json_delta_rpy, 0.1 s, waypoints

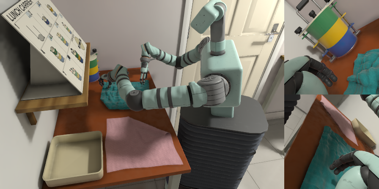R 457 -170 46, -1 2 -100, 5 100 2, 65, tips 13 0 104, 18 78 105, 3 78 105. L 673 -27 56, 22 -11 -97, -92 31 -24, 30, tips 13 -18 105, 18 -60 105, 4 -61 105. Base. Camera 216 927 753, 18 -78 -59, -97 -23 1

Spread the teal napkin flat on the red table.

{"right": {"position": {"x": 52.6, "y": 15.6, "z": -0.5}, "rotation": {"roll": 0.0, "pitch": -0.3, "yaw": -26.3}, "thumb": {"thumb_x": 0.1, "thumb_y": -0.3, "thumb_z": 0.0}, "index": {"index_x": 0.0, "index_y": 0.2, "index_z": 0.0}, "middle": {"middle_x": 0.0, "middle_y": 0.2, "middle_z": 0.0}}, "left": {"position": {"x": -38.5, "y": 70.5, "z": 3.6}, "rotation": {"roll": 3.0, "pitch": 8.4, "yaw": 19.8}, "grip": 0.37, "thumb": {"thumb_x": -0.1, "thumb_y": 0.0, "thumb_z": 0.1}, "index": {"index_x": 0.5, "index_y": -0.6, "index_z": 0.8}, "middle": {"middle_x": -0.4, "middle_y": -0.1, "middle_z": -0.5}}}
